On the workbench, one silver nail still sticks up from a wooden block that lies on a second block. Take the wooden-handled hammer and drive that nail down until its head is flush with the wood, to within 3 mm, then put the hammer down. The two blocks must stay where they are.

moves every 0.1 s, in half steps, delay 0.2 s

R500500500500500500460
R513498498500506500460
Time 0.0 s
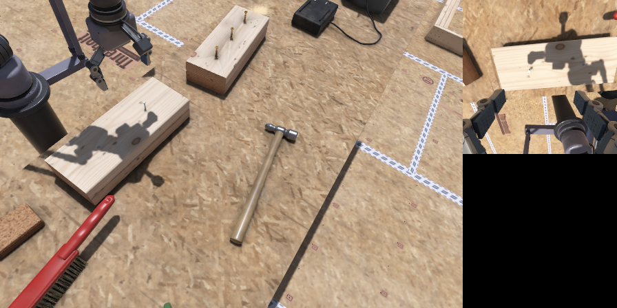C558 R450624370500600500433500426106

R533496493499512497460
R561496487497522494464
R586496482497532492500
R604498478496540491500
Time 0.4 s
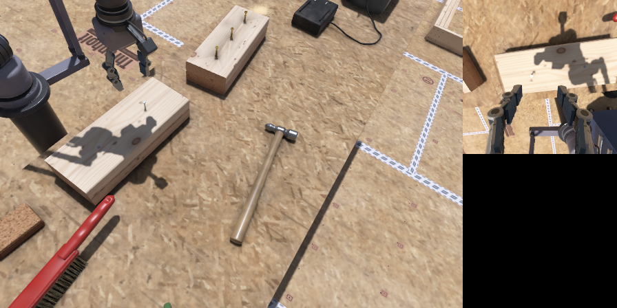C558 R457624369502600499426501433048

R615502479497544489500
R619510479498546487500
R619518479498546486500
R620526482501546485500
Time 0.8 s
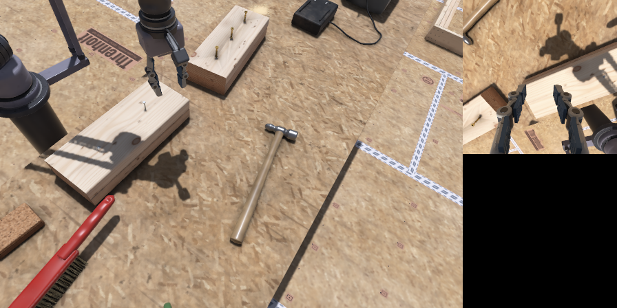C558 R481624364508600495409506460047

R618534485501546485500
R615542488501546485500
R614548490502546483500
R608558491505546482500
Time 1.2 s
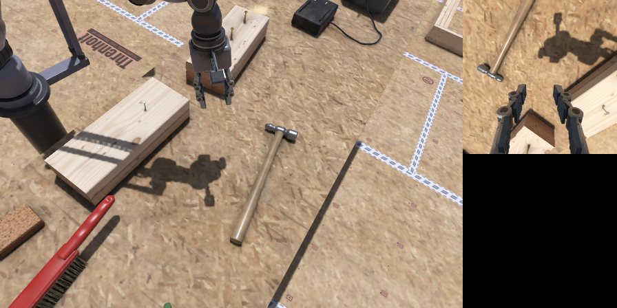C558 R507631361516598492401515493047

R602566495507544483500
R594572497506540485500
R581574497505534487500
R558566497504526488500
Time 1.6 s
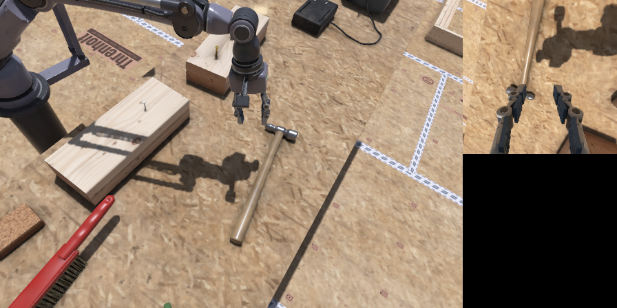C558 R530645359524597489407526526047

R538552497504514493500
R521534500502506496500
hold
hold
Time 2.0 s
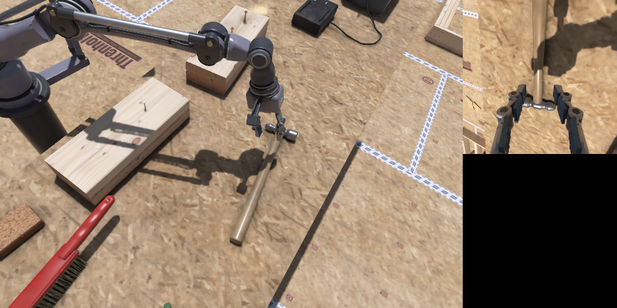C558 R539656359527595488413530539047

hold
hold
R505514498
R510530494
R515546492
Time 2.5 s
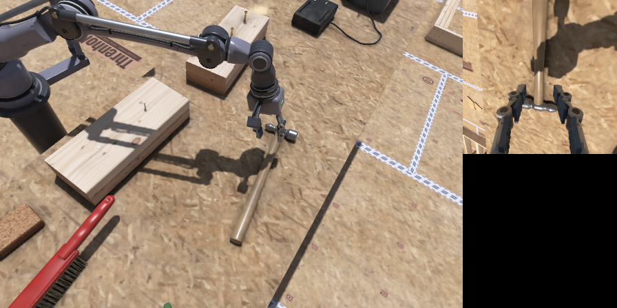C558 R539657359528595488413530539047

R518556491498500499500
R514550494
R509536496
R506522497
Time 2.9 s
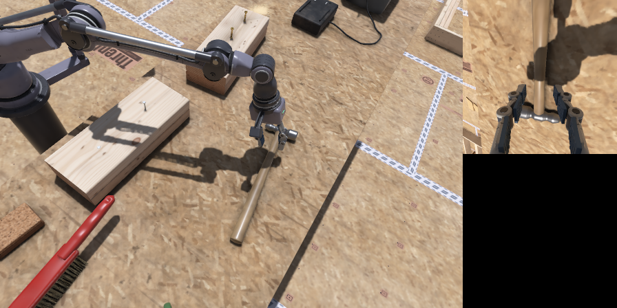C558 R543667357528595487413531539047

R504512497
hold
R503508499
hold
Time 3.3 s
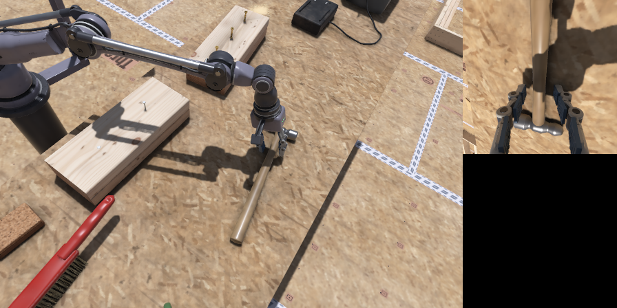C558 R544671357528595488413530539047

hold
R503502499499500497480
R501500498
R501500498
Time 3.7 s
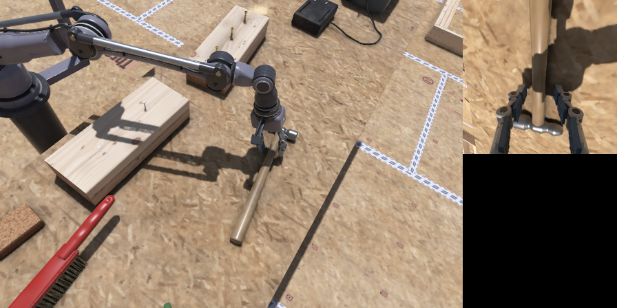C558 R544671357527595488413530539046

R499498502500500500500
R491500504501500503500
R482500509503500508500
R470502514506500514500
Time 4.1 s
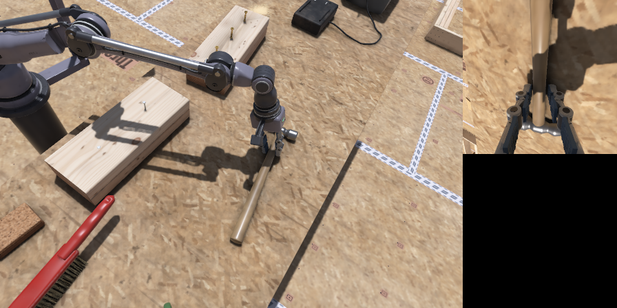C558 R544671357528595488413531539027

R461504518509500518500
R453506521509500521500
R449506523510498523500
R452506522509498521500
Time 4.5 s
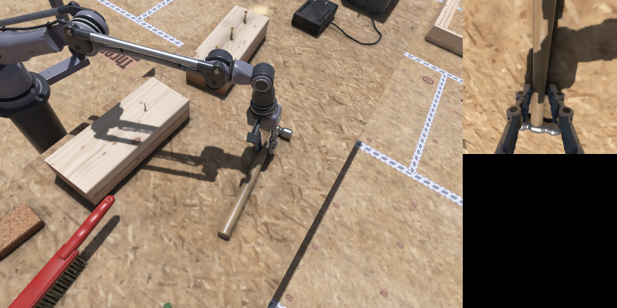C558 R537671360518598492411520540028

R458504519509500518500
R467504516507500517500
R477504510505500512500
R488502505
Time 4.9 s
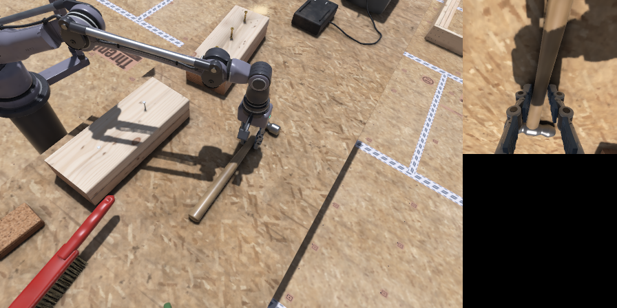C558 R527672364504600499409504540027

R495500502
hold
hold
R500502500499514502500
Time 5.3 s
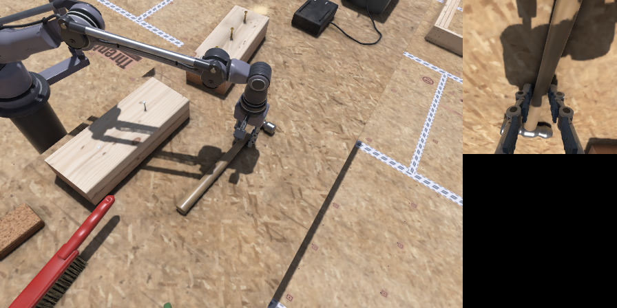C558 R525672365500600500409500540028

R500504500499528502500
R500504500500532500500
R502504501501532498500
R503504499501520498500
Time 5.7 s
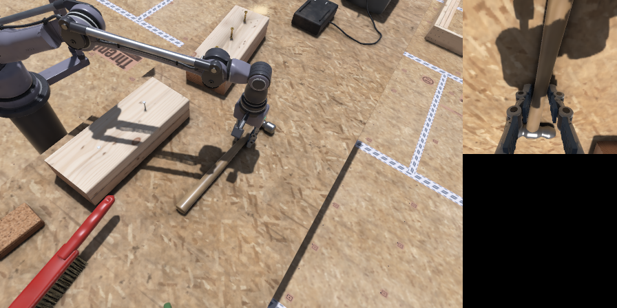C558 R525672365499600500413500549027

R503504499500508500500
hold
hold
R501502498498500499473
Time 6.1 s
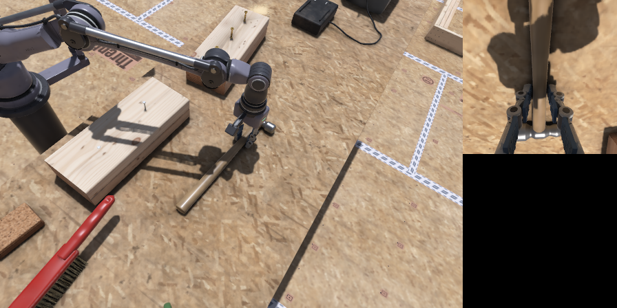C558 R525672365499600500422499562027

hold
hold
hold
hold
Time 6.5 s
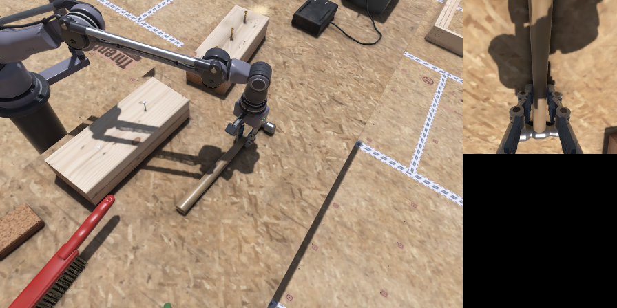C558 R525672365500600500422500562021

hold
R500490500
R497476501
R492458503
R487442502501498498500
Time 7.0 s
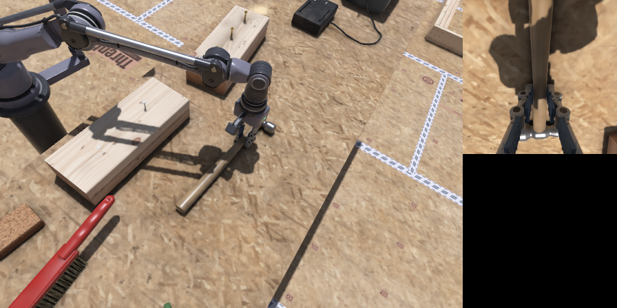C558 R524670365499600499422500562021

R486438502501496498500
R486442502500496500500
R486454502497498501500
R489468503497498501500
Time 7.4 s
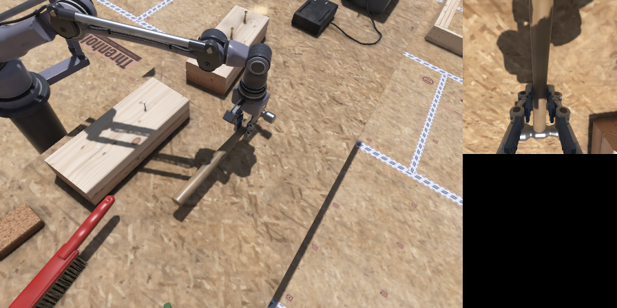C558 R521658366500600499420500560021

R495482502
hold
hold
hold
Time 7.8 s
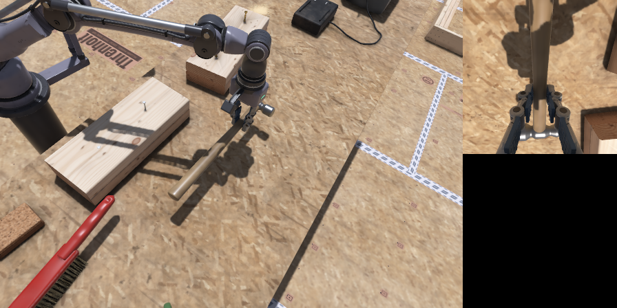C558 R520654366499600498420500560021

R493478501500496500500
R483456502497492501500
R470436505491480504500
R463426506483470507500
R464436504478460511500
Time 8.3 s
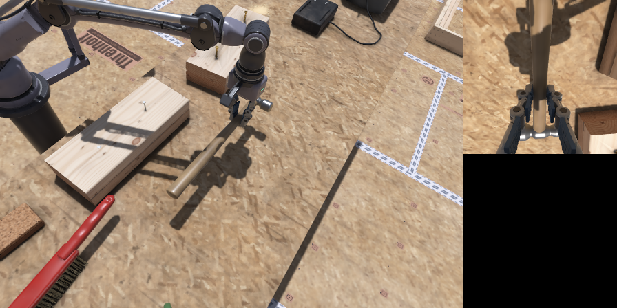C558 R517648366498600496417501556021

R469454499476456515500
R474470498476454517500
R479478498476454517500
R480482499476456519500
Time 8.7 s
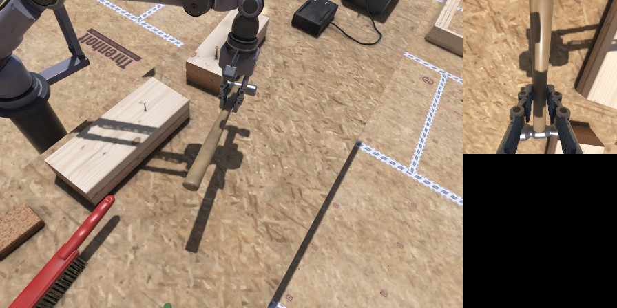C558 R509636366492596475403498523021

R479482498475458521500
R479482498475458523500
R479480500475458525500
R479478500477460526500
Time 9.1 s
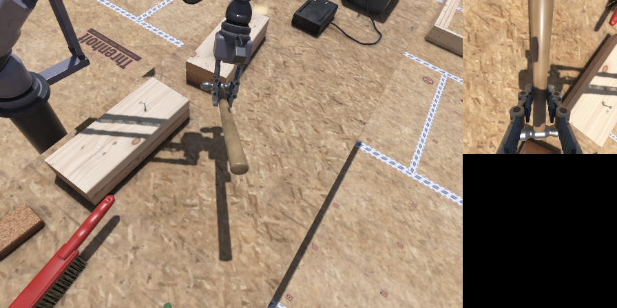C558 R505632366490588453402484491021

R477478501474460527500
R476476503473462529500
R477472506474464532500
R476468508474464532500
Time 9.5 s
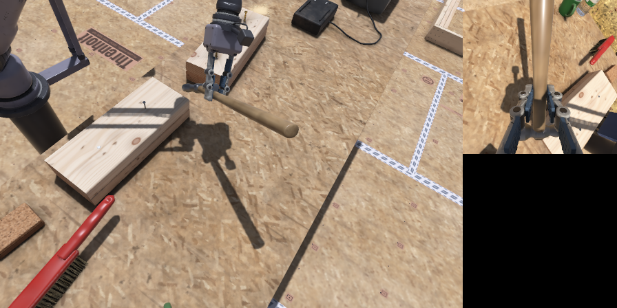C558 R500629366490576436412463470021

R476468508473466533500
R475466509471470534500
R473464513470472536500
R471464516470474536500
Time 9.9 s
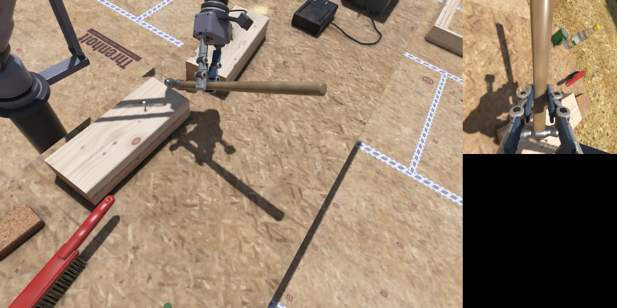C558 R494621367493556418438433459021

R469466515469474538500
R467468519468478540500
R466472523466480539500
R464486526466484539500
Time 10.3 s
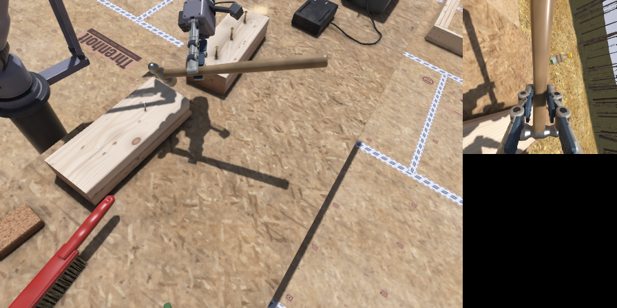C558 R488614371498534406468411468021

R461508527466486539500
R467546524471492530500
R476576517480496521500
R486574506490498511500
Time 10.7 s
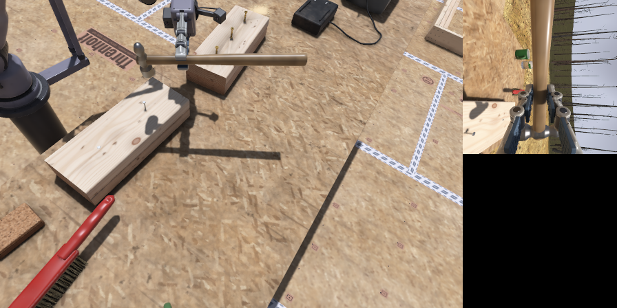C558 R480617376504510401496401490021

R492558503497500505500
R496536500
R498518499
R501506498
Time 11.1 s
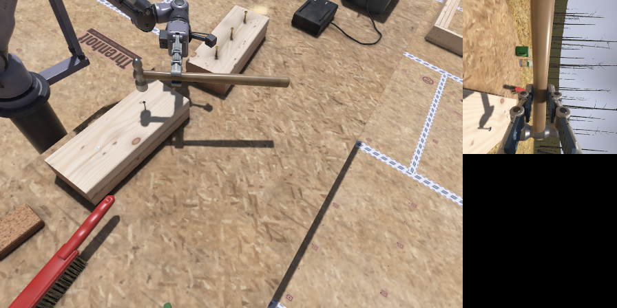C558 R478630377504505400502400495021

hold
R500498500
hold
R500492500497500505500
R504456505484498526500
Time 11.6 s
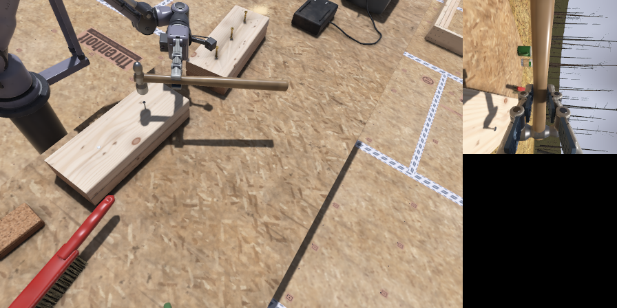C558 R478631377504506400501400494021

R508448506476498537500
R505580491505502491500
R499690477530506448500
R501538494506502489500
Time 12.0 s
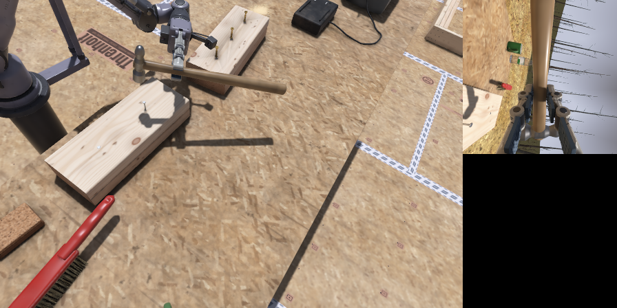C558 R479633377504501400510401499021

R504364518479498543500
R502470505498500504500
R497642485528504456500
R503534495506500489500
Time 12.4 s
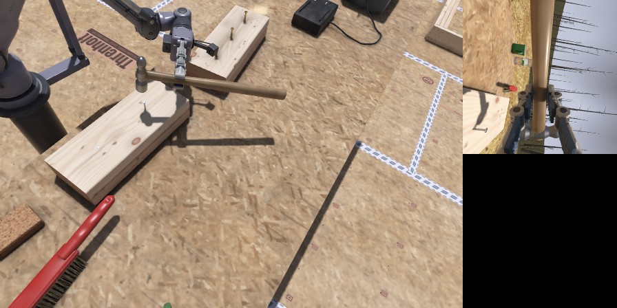C558 R479628378504497400515401503021

R505362516476498542500
R502468505496500507500
R496652482530504452500
R501576485519502465500
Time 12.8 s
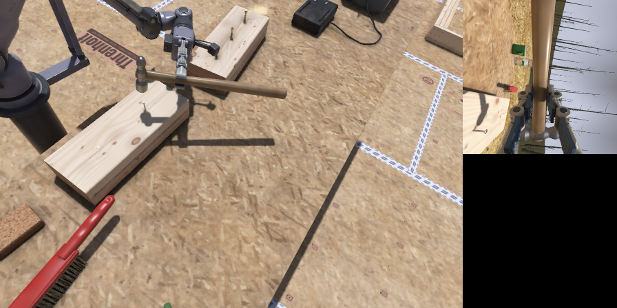C558 R480633377503502400510401499021

R503414504496500507500
R504392509491498513500
R502452505496498507500
hold
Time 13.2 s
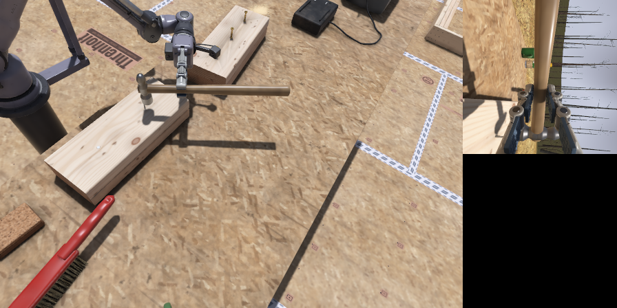C558 R481632376503506400502400494021

R500498500498500499500
hold
R499492502497500505500
R500460513483500527500
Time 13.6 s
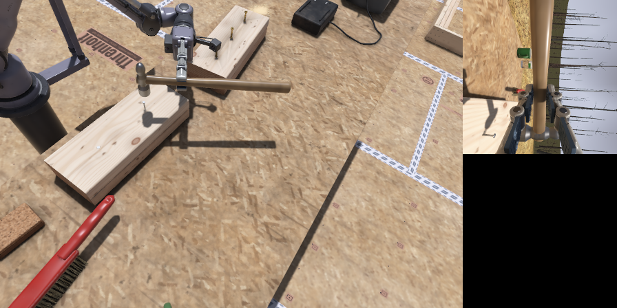C558 R481631376504505400502400495021

R499454520478498538500
R496584498505502494500
R495694475531506449500
R502542492506502489500
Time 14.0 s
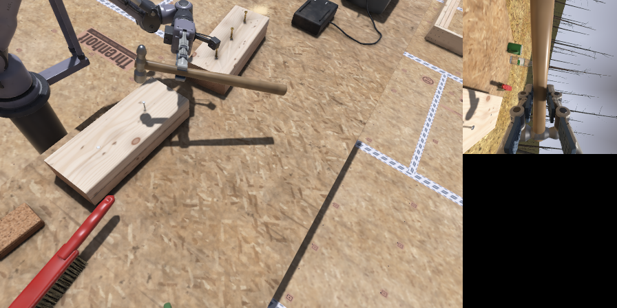C558 R480633378504501400512401499021

R503366520483500541500
R502470505501500503500
R497646480529504454500
R503534495507502488500
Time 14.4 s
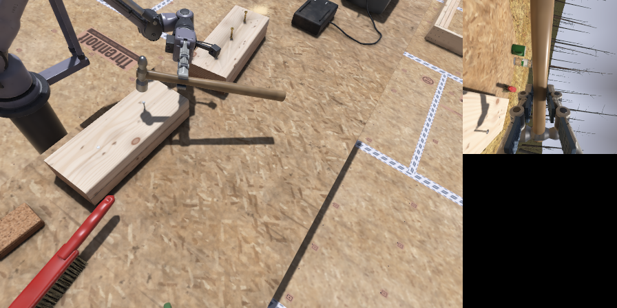C558 R481634378504501400512401500021

R503364520479500541500
R502468505497500505500
R497644480528504456500
R503534495505500491500
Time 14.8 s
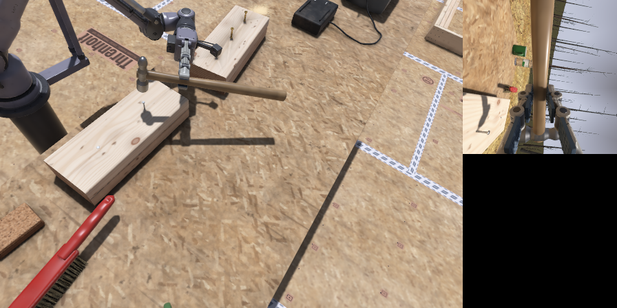C558 R482634378503501400511401499021

R503362520475498543500
R502470505495500504500
R497644480526504455500
R503532495503500490500
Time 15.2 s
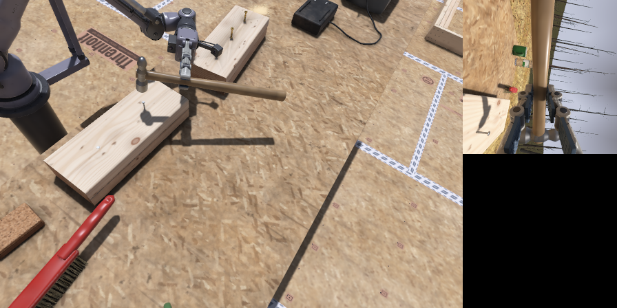C558 R482629378504498400515401503021

R503362520475498543500
R502468505496500507500
R497644480528504456500
R503534495504500488500
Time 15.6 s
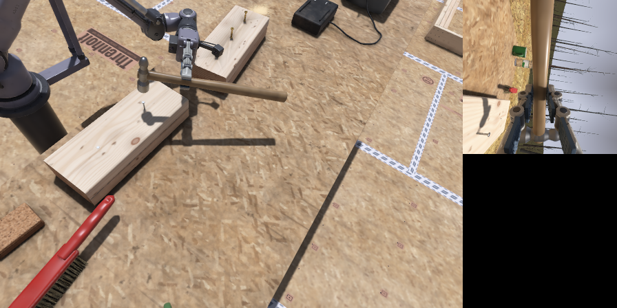C558 R483634378503501400511401499021

R505362521476498542500
R502468505497500505500
R498652478530506452500
R502576483519504467500
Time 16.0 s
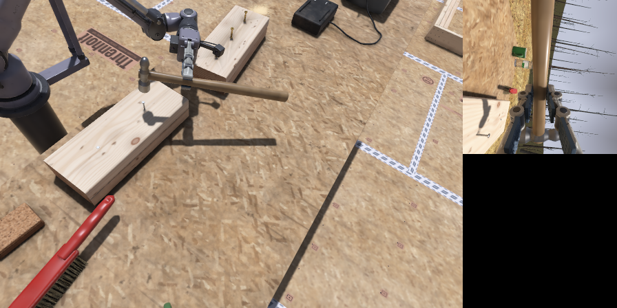C558 R484629379504498400515401503021

R502410505498500508500
R503390511491496513500
R502452505495498506500
hold
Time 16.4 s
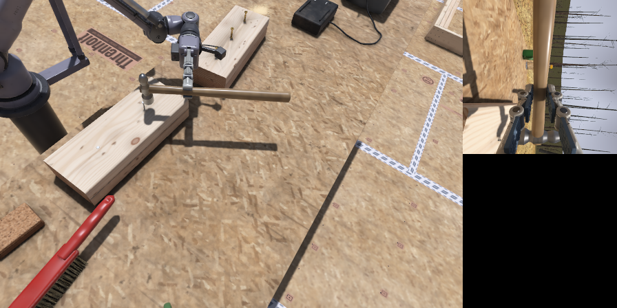C558 R484633377504506400503400494021

R500498500
R499490502495500504500
R490452515483500527500
R482442522478500538500
